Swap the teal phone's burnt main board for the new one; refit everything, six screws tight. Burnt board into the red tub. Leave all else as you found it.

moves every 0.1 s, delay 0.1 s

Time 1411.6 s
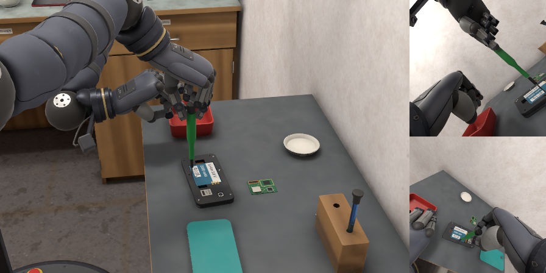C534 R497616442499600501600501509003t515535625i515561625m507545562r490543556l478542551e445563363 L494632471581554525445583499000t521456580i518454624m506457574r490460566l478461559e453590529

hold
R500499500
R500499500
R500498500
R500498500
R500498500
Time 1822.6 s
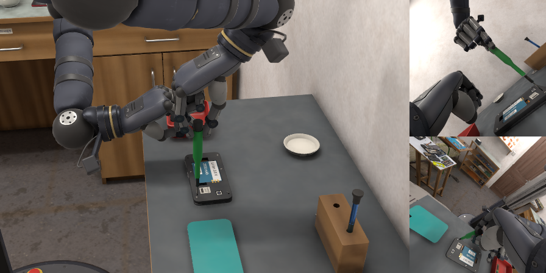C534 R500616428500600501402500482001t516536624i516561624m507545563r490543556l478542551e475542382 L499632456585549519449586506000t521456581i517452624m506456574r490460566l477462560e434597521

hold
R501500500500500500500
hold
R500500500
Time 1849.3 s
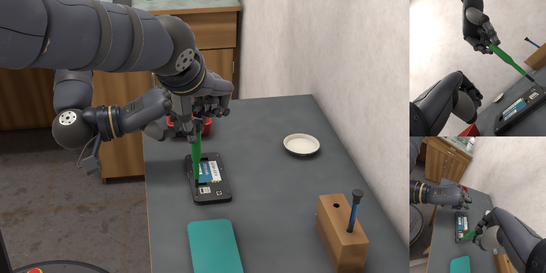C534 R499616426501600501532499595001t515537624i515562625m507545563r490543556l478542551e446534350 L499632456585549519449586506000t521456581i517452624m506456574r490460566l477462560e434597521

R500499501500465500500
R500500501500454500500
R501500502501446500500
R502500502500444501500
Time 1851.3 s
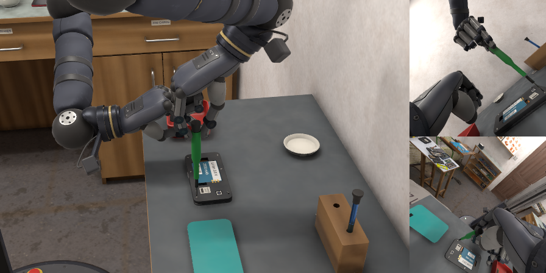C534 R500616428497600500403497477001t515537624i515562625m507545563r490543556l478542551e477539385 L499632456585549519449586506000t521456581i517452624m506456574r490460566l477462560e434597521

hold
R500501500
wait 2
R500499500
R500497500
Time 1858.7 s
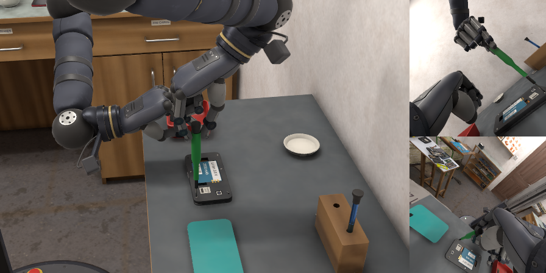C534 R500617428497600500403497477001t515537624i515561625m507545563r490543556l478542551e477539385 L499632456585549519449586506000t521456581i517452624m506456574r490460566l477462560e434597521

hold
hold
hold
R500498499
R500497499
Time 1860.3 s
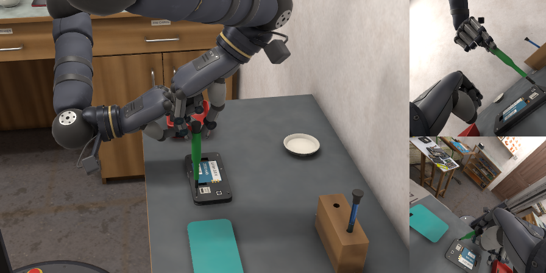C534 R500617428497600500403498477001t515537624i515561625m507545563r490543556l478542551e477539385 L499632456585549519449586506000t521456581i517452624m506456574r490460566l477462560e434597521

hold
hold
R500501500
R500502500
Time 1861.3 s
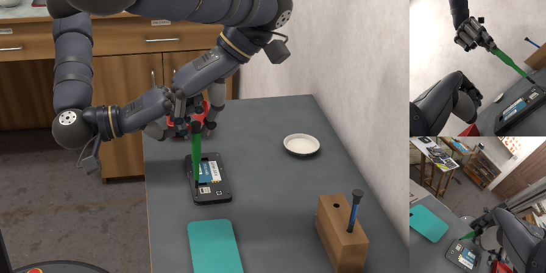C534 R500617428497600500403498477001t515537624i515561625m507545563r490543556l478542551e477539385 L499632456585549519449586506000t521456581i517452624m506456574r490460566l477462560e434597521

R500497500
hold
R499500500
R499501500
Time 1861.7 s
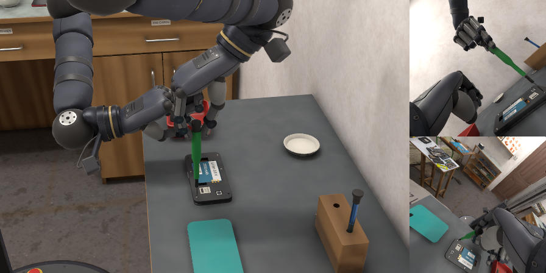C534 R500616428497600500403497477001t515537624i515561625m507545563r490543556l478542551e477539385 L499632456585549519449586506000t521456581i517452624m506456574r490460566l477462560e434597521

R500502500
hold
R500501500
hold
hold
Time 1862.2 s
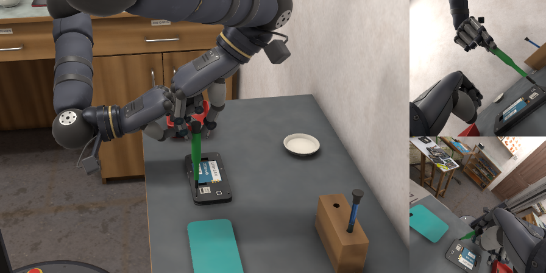C534 R500617428497600500403497477001t515537624i515561625m507545563r490543556l478542551e477539385 L499632456585549519449586506000t521456581i517452624m506456574r490460566l477462560e434597521

R500498500e501494499
R500497500e501495499
hold
hold
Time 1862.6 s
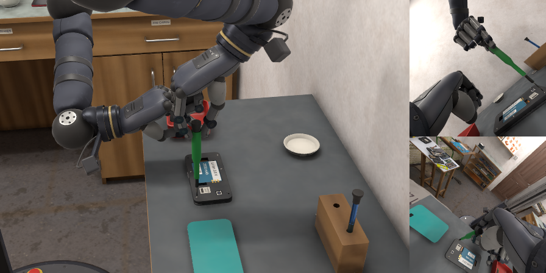C534 R500616428497600500403498477001t515537624i515561625m507545563r490543556l478542551e477538385 L499632456585549519449586506000t521456581i517452624m506456574r490460566l477462560e434597521

R500501500
R500502500
R499502501
hold
R500501500
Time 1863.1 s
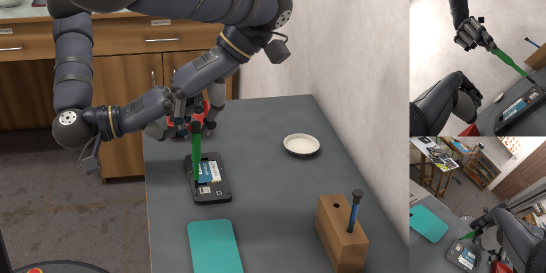C534 R500617428497600500403497477001t515537624i515561625m507545563r490543556l478542551e477538385 L499632456585549519449586506000t521456581i517452624m506456574r490460566l477462560e434597521

hold
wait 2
R500498500
R500496500t501519493
hold
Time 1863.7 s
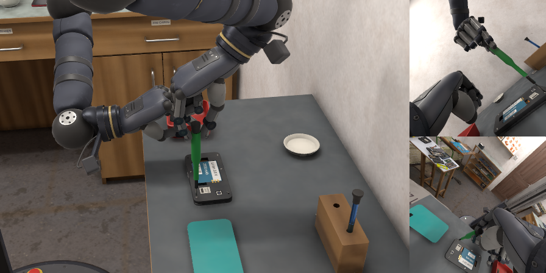C534 R500616428497600500403497477001t515537624i515561625m507545563r490543556l478542551e477538385 L499632456585549519449586506000t521456581i517452624m506456574r490460566l477462560e434597521

R500500501
R500502501
R500503500
hold
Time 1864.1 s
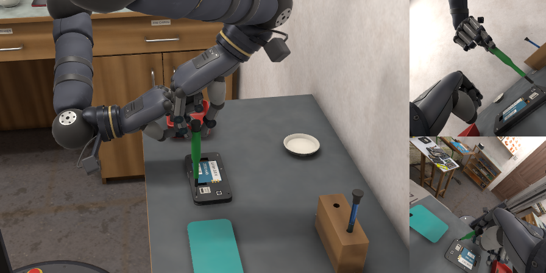C534 R500616428497600500403497477001t515537624i515561625m507545563r490543556l478542551e477539385 L499632456585549519449586506000t521456581i517452624m506456574r490460566l477462560e434597521

R500501500
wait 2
R500498500
R500496500
R500497500
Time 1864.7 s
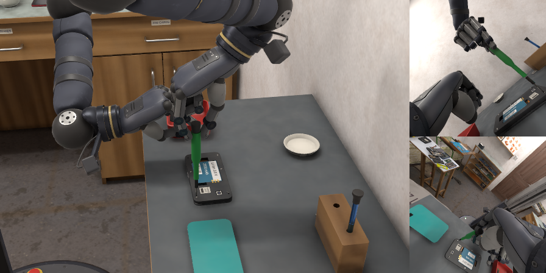C534 R500616428497600500403497477001t515537624i515561625m507545563r490543556l478542551e477538385 L499632456585549519449586506000t521456581i517452624m506456574r490460566l477462560e434597521

R500500500
R499502500
R499503500
R500502500
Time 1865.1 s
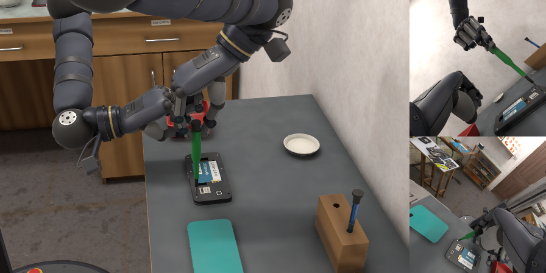C534 R500616428497600500403497477001t515537624i515561625m507545563r490543556l478542551e477538385 L499632456585549519449586506000t521456581i517452624m506456574r490460566l477462560e434597521

hold
hold
R500501500
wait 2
R500498500
R500496500
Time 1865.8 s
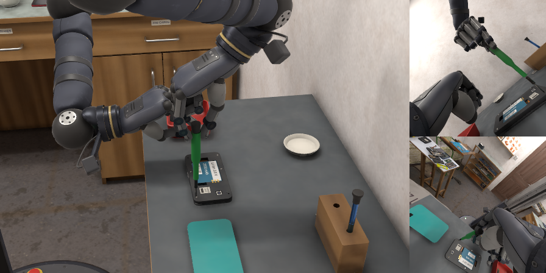C534 R500617428497600500403497477001t515537624i515561625m507545563r490543556l478542551e477539385 L499632456585549519449586506000t521456581i517452624m506456574r490460566l477462560e434597521

hold
hold
Rt503519493
hold
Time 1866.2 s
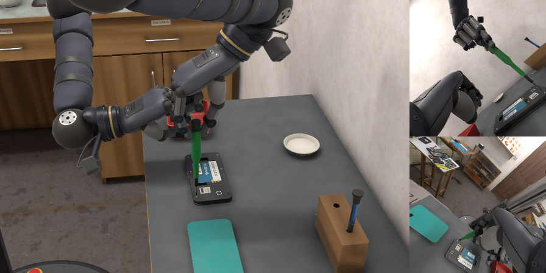C534 R500616428497600500403498477001t515537624i515561625m507545563r490543556l478542551e477538385 L499632456585549519449586506000t521456581i517452624m506456574r490460566l477462560e434597521

hold
hold
R500501499
R500502499
R500503500
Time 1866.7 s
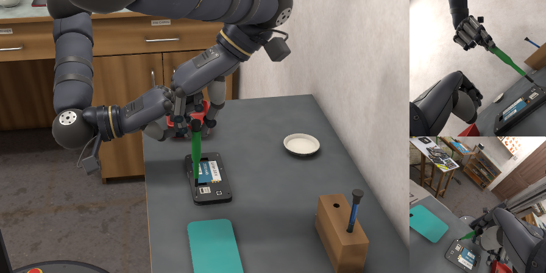C534 R500616428497600500403497477001t515537624i515561625m507545563r490543556l478542551e477538384 L499632456585549519449586506000t521456581i517452624m506456574r490460566l477462560e434597521

hold
R500501500
hold
hold
R500498500
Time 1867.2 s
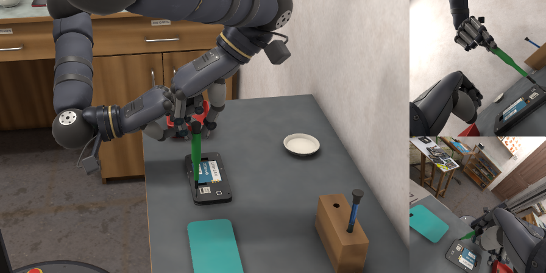C534 R500617428497600500403497477001t515537624i515561625m507545563r490543556l478542551e477539385 L499632456585549519449586506000t521456581i517452624m506456574r490460566l477462560e434597521

R500496500
hold
hold
hold
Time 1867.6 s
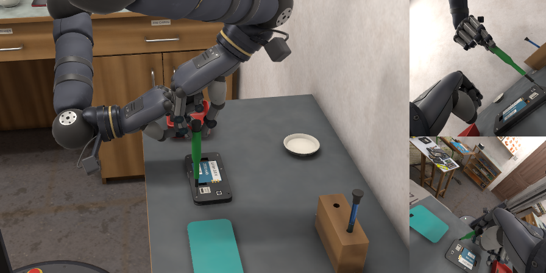C534 R500616427497600500403498477001t515537624i515561625m507545563r490543556l478542551e477538384 L499632456585549519449586506000t521456581i517452624m506456574r490460566l477462560e434597521

R500501501
hold
R499502501
R499502500
R500502500
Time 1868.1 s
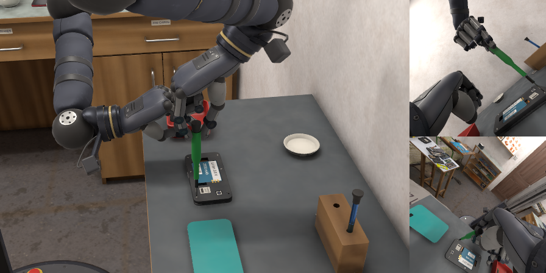C534 R500616428497600500403497477001t515537624i515561625m507545563r490543556l478542551e477539385 L499632456585549519449586506000t521456581i517452624m506456574r490460566l477462560e434597521

hold
hold
hold
R500498500
R500496500
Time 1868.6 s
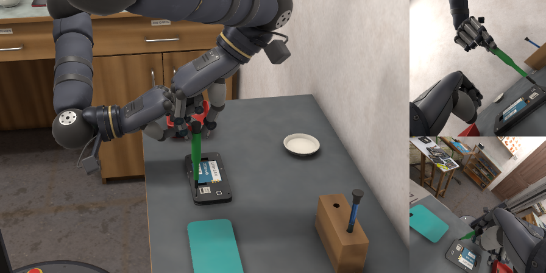C534 R500616428497600500403497477001t515537624i515561625m507545563r490543556l478542551e477539385 L499632456585549519449586506000t521456581i517452624m506456574r490460566l477462560e434597521

R500498500
hold
R500502500
R500502500
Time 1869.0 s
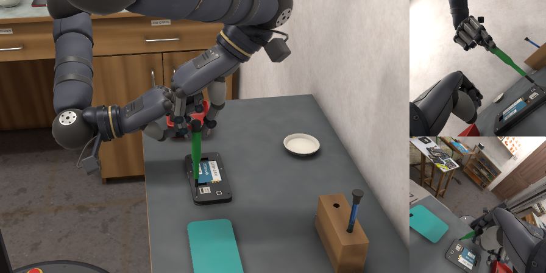C534 R500616428497600500403497477001t515537624i515561625m507545563r490543556l478542551e477539385 L499632456585549519449586506000t521456581i517452624m506456574r490460566l477462560e434597521

R500502500
hold
hold
R499498501
R500496501
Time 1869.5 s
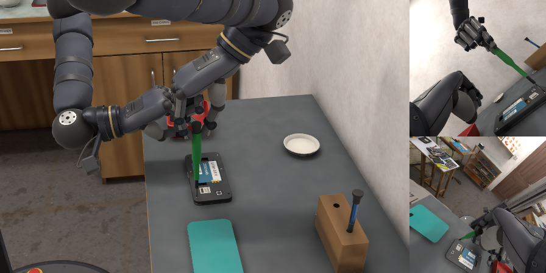C534 R500616428497600500403497477001t515537624i515561625m507545563r490543556l478542551e477539385 L499632456585549519449586506000t521456581i517452624m506456574r490460566l477462560e434597521

R500496500
hold
hold
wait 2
R500501500
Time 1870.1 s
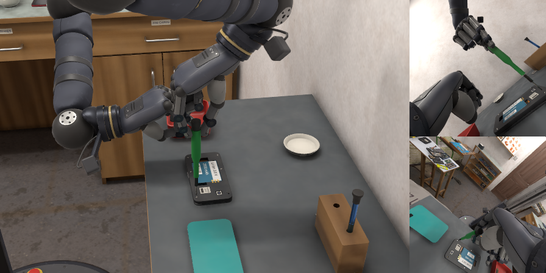C534 R500615428497600500403497477001t515537624i515561625m507545563r490543556l478542551e477539384 L499632456585549519449586506000t521456581i517452624m506456574r490460566l477462560e434597521

hold
hold
hold
R500500500
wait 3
R500501500
hold
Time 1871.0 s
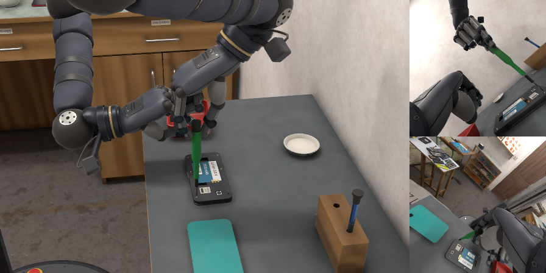C534 R500616428497600500403497477001t515537624i515561625m507545563r490543556l478542551e477539384 L499632456585549519449586506000t521456581i517452624m506456574r490460566l477462560e434597521

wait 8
R499500501
hold
hold
R500500500
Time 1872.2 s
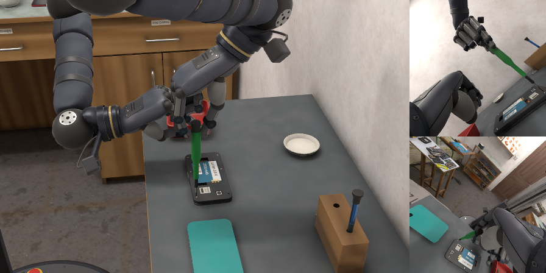C534 R500616428497600500403497477001t515537624i515561625m507545563r490543556l478542551e477539385 L499632456585549519449586506000t521456581i517452624m506456574r490460566l477462560e434597521

hold
hold
hold
hold
R500500500
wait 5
R500501500
R500502500
R500502500
hold
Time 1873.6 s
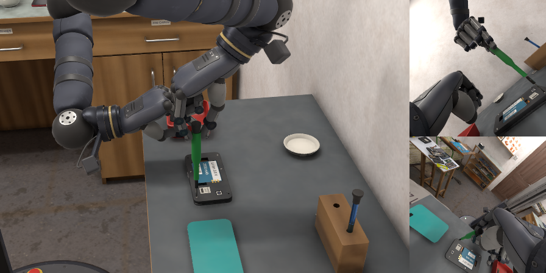C534 R500617428497600500403498477001t515537624i515561625m507545563r490543556l478542551e477539385 L499632456585549519449586506000t521456581i517452624m506456574r490460566l477462560e434597521

hold
R500502500
hold
R500503500
hold
R500503500500506500500e499499498
R500503500500515500500
R500503498500524500500
R500503497500530500500
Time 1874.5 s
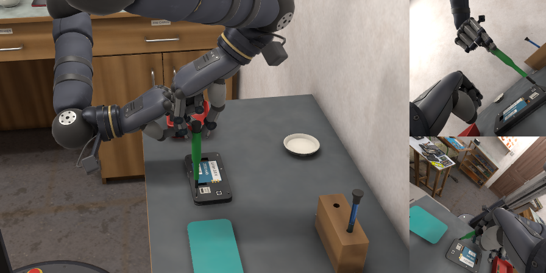C534 R500617428498600500400498491001t515537624i515561625m507545563r490543556l478542551e476540382 L499632456585549519449586506000t521456581i517452624m506456574r490460566l477462560e434597521

R500503497500533500500e487503479
R500503498501534500500
R500503498501535500500
R499503498500535500500
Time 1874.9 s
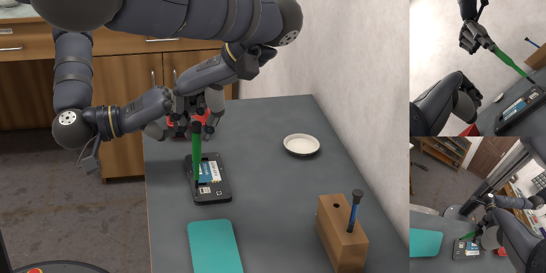C534 R500617427498600502408498538001t515537624i515561625m507545563r490543556l478542551e469541373 L499632456585549519449586506000t521456581i517452624m506456574r490460566l477462560e434597521

R499503498500534500500e481500475
R499503498500533500500
R499503498500528500500
R499503499500520500500
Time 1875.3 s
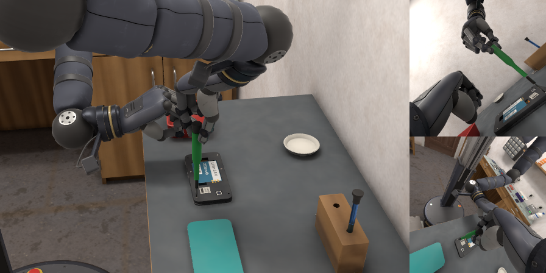C534 R500617427499600502436498577001t515537624i515561625m507545563r490543556l478542551e461541364 L499632456585549519449586506000t521456581i517452624m506456574r490460566l477462560e434597521

R500503500500511500500
hold
hold
hold
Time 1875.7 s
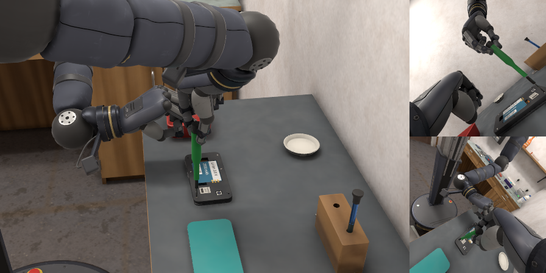C534 R500617427500600502447498585001t515537624i515561625m507545563r490543556l478542551e460541362 L499632456585549519449586506000t521456581i517452624m506456574r490460566l477462560e434597521

R499503499500507500500
R499503498500515500500
R498503498500524500500e484496484
R498503498500530500500
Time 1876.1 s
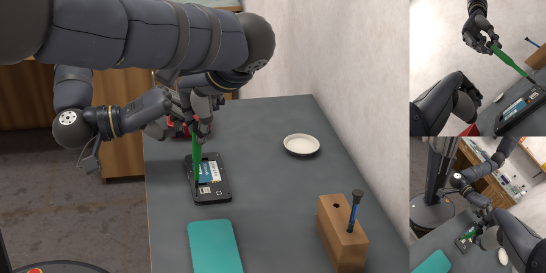C534 R500617427500600502456498590001t515537624i515561625m507545563r490543556l478542551e457541360 L499632456585549519449586506000t521456581i517452624m506456574r490460566l477462560e434597521

R499503498500533500500
R498503499500534500500
R498503499500535500500e481490484
R498503499500534500500
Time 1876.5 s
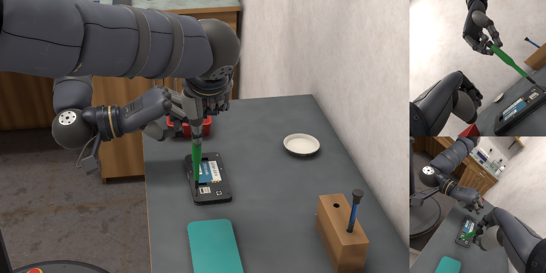C534 R500617426501600502501498600001t515537624i516561625m507545563r490543556l478542551e449538352 L499632456585549519449586506000t521456581i517452624m506456574r490460566l477462560e434597521

R498503499500532500500
R498503500501530500500e487501493
R498503500501526500500
R499503500500521500500i503483494
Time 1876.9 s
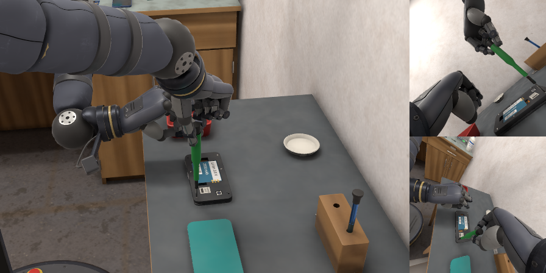C534 R499617426502600501546498589001t515537624i516561625m507545563r490543556l478542551e443535348 L499632456585549519449586506000t521456581i517452624m506456574r490460566l477462560e434597521

R500503500500514500500
hold
R500503499
hold
